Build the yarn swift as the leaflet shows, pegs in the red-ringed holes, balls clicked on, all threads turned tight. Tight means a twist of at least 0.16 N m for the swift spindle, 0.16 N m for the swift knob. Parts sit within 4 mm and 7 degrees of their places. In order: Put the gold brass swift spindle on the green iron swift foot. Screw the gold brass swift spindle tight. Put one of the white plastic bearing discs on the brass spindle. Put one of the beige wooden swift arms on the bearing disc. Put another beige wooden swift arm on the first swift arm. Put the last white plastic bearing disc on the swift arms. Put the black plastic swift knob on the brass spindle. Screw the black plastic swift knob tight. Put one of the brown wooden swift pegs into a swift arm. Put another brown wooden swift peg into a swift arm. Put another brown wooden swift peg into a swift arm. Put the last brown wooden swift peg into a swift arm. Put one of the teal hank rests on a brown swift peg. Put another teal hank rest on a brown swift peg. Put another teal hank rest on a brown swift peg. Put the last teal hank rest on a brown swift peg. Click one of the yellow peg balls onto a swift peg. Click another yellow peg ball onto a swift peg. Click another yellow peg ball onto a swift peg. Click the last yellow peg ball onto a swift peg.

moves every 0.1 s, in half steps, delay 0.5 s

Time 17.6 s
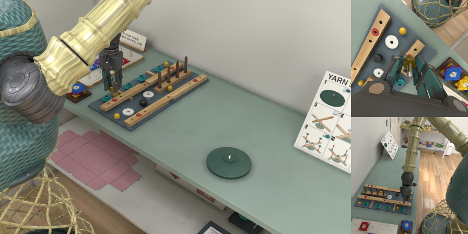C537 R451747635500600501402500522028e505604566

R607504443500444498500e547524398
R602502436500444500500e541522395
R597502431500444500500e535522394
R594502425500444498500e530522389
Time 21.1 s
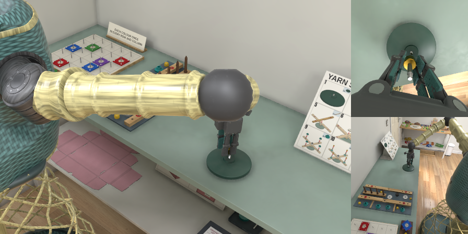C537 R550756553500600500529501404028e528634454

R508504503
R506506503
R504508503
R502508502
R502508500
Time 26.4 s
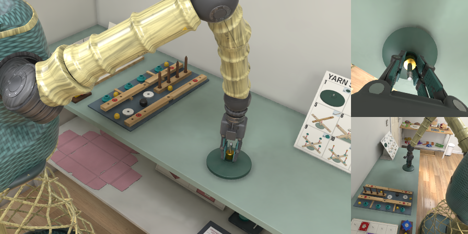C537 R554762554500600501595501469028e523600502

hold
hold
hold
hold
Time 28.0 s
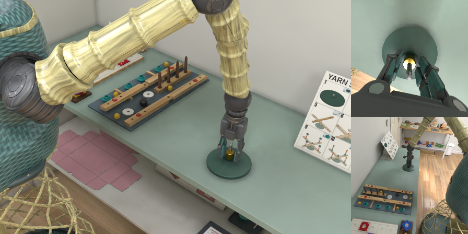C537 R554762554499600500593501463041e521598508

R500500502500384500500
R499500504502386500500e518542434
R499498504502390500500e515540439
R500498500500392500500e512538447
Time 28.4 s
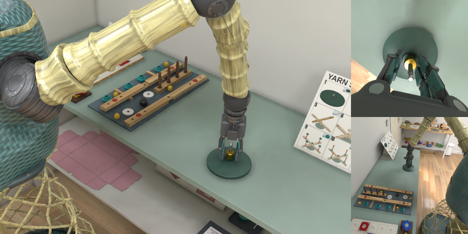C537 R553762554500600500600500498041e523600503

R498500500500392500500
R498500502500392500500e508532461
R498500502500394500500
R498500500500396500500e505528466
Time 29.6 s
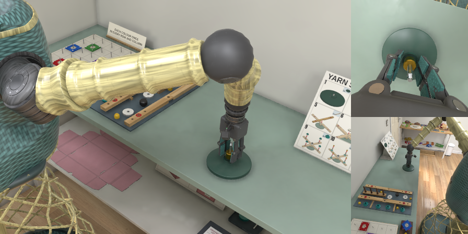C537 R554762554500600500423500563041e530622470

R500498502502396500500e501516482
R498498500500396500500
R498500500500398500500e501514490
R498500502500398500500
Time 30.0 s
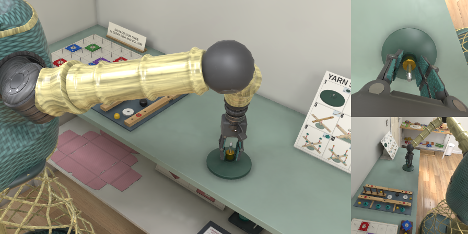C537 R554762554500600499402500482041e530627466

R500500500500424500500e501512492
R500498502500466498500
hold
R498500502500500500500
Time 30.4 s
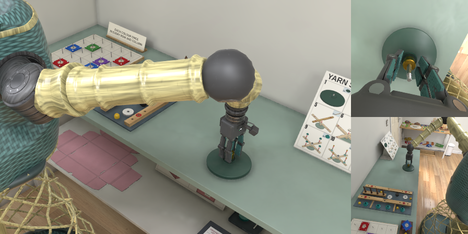C537 R554762554500600500443500418041e530630463

R498500500
hold
hold
R500498502500500500460
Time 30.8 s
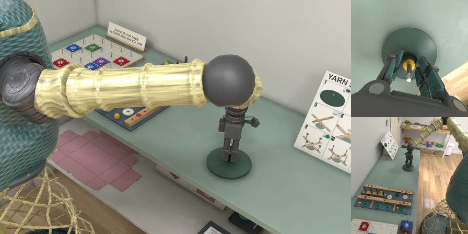C537 R554762554500600500483500401041e530631462

hold
hold
R498500500
R498500500500510500500e499490508
R498500500500548500500e496464528
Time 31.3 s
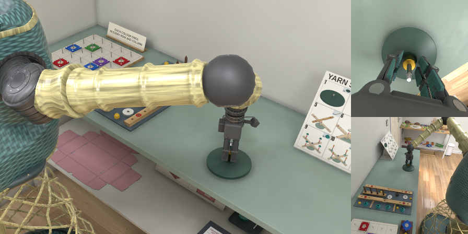C537 R554762554500600500483500401040e530631462

R498500500500584500500
R498500500500600500500
R498500500500602500500e497478518
R498500500500604500500
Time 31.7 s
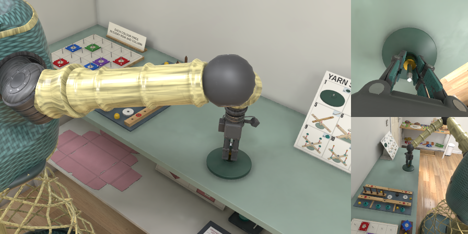C537 R554762554500600500482500402027e530630463

R498498500500604502500e497480520
R498498500498604502500e497480520
R498498500498602502500
R498498500498602502500e496476530
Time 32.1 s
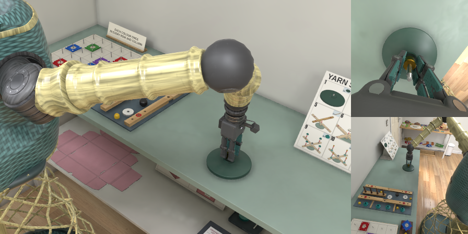C537 R554762554500600500436500423026e530624468

R498498500498606502500
R498498500500606502500e493470533
R498498500500606502500e495474536
R498498500500608502500
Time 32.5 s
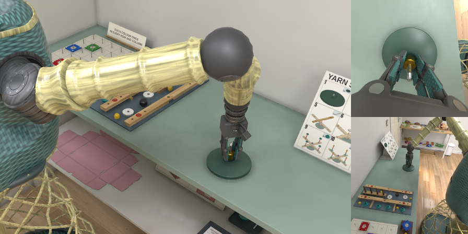C537 R554762554500600501400500500026e529618474

R500498500500592502500e492474539
R500498500500564502500
R500498500500546502500e495490518
R500498500500538500500
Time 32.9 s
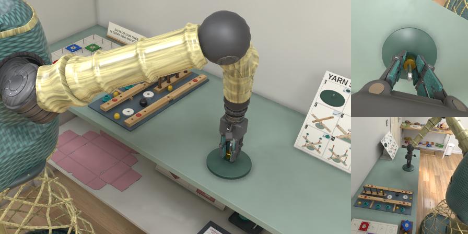C537 R554762554501600501430500571026e528612482

R498498500500536500500e496490516
R500498500500536500500
R498498500500546500500
R498498500498578500500e487476549
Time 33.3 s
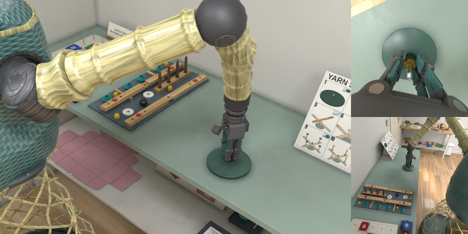C537 R554762555500600500483500599026e526607489

R498500500498604500500
R498500500498616500500
R500500500498618500500e476470579
R500500500498618502500
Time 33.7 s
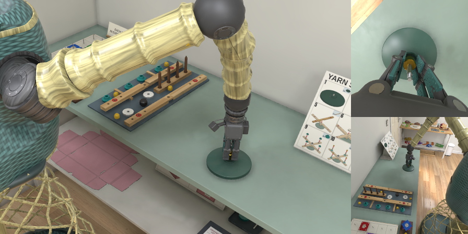C537 R554762555500600501512499599026e525604495

R500500500498620502500
R500500500498618500500e474482579
R500498500498602500500
R500498500498558502500
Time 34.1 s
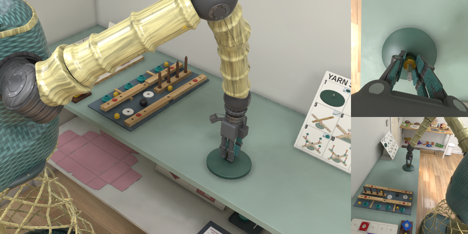C537 R554762555500600501571499570026e522599506

hold
hold
R500498500498500500514
hold
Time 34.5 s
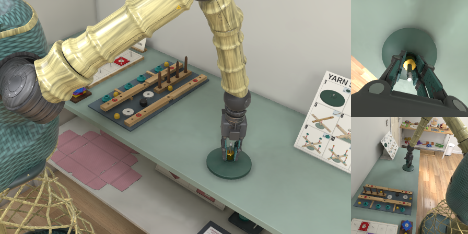C537 R554762555500600501599500488026e517595521

hold
hold
R498500500500498500500
R498500500500464500500
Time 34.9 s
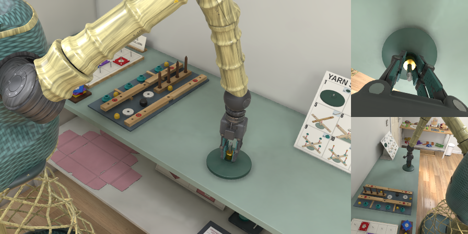C537 R554762555500600501593500463026e515594527

R498500500500416500500e520510446
R500500500502390500500
R500500500502382500500
R498500500500382500500e523524424
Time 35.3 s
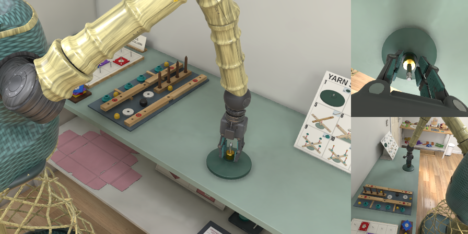C537 R554762555500600500593500463041e515594527

R498498502500382500500
R500498502500382500500e524534417
R500500500500384500500
R500502500500386500500e521538426
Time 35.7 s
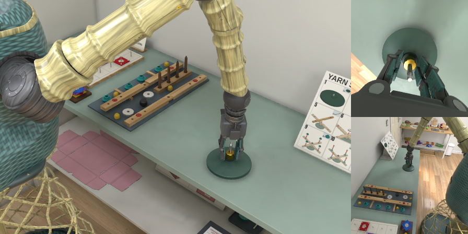C537 R554762555500600500599500515041e518595517

R498500502500388500500
R498498500502388500500e513536435
R498498500502390500500e513540439
R500500500500392500500
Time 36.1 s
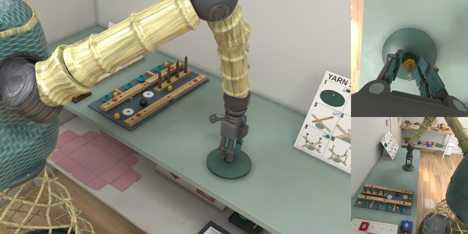C537 R554762555500600500550500587040e523601500

R500500500500394500500e508534459
R500500502500394500500
R498498500500394500500e505528462
R498498500500396500500
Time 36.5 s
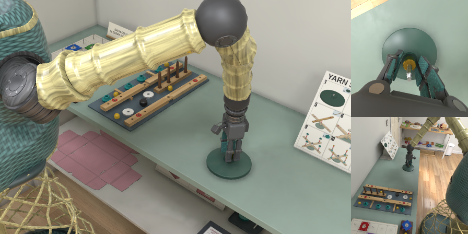C537 R554762554500600500457500590041e528612482

R498500500500396500500e504526472
R500500502502398500500
R500500502502398500500e503522476
R500498502500396498500
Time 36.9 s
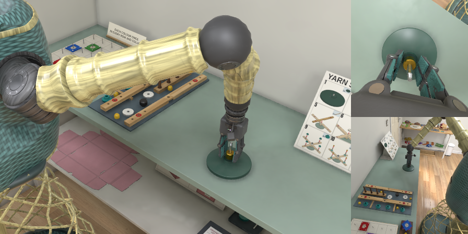C537 R554762554500600500405500532040e529618474

R498500500500396498500e503520482
R498500502500398500500
R498500498500404500500e501520480
R500498500500440500500
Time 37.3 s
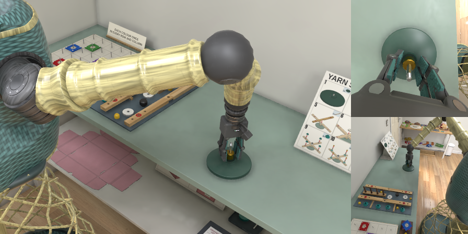C537 R554762554500600500410500457040e530623469

R500500502500480500500
hold
R498500500
hold
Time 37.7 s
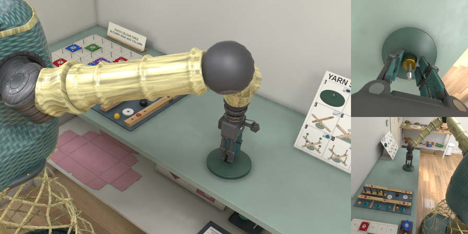C537 R554762554500600500457500410041e530626467

hold
hold
hold
hold
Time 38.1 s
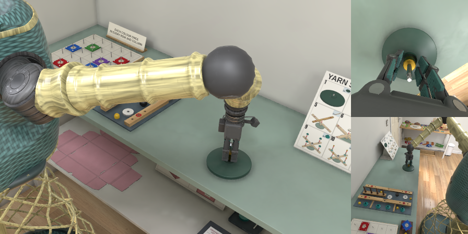C537 R554762554500600500483500401040e530628465

R498498500500500500460
hold
R500500500
hold
hold
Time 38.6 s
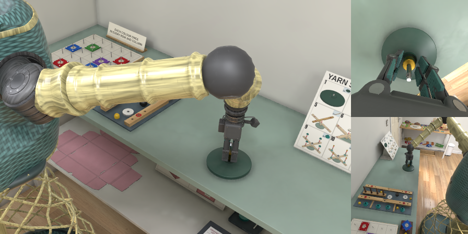C537 R554762554500600500483500401041e530628465

hold
R498500498500522500500
R498500498500564500500
R498500498500594500500e498486512
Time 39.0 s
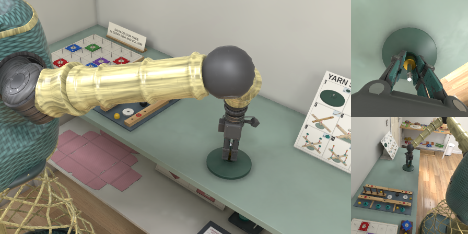C537 R554762554500600500483500401027e530628465

R498500500500602500500
R498500500500604500500e499486518
R498500498500604502500
R498500498500604502500e497482520
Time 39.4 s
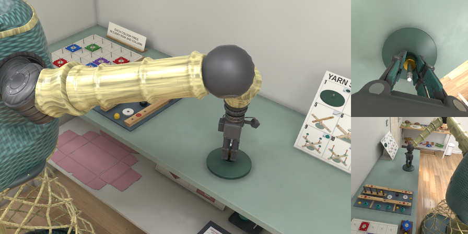C537 R554762554500600500471500404026e530627465

R498500498498604500500e497478524
R498500500498604502500
R498500500498606502500e496472530
R498500500498608502500
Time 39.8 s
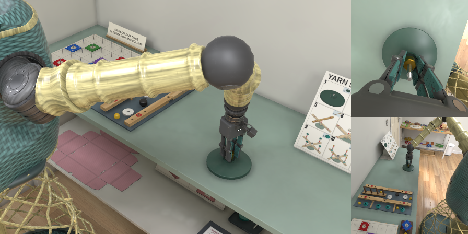C537 R554762554500600500413500451026e530624469

R498500498498610502500e495472536
R498500498498610502500
R498500500498606502500e492470543
R498500500500608502500
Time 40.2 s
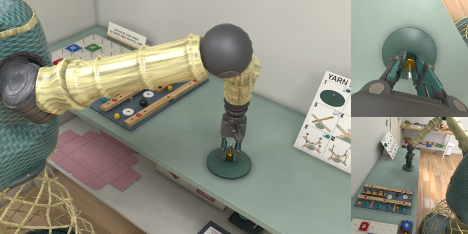C537 R554762554500600501407500536026e529617475

R498500500500612502500e488466555
R498500500498614502500e487464563
R498500500498618502500e484464570
R498500500498618500500e481464578
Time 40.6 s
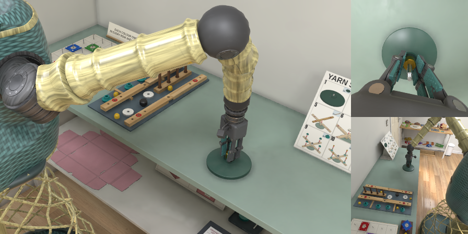C537 R554762554500600500462500593026e527611484

R498500500498618500500
R498500500498620502500
R498500500498618502500e476476581
R498500500498618502500e477482576
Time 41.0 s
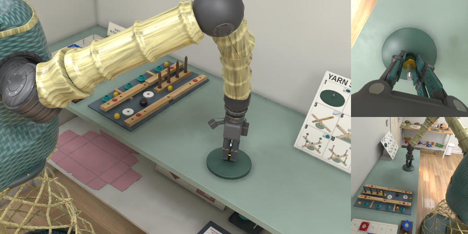C537 R554762554500600501536499593026e525605493

R498500500498614502500e478486570
R500500500498578502500
R500500500498532502500
hold
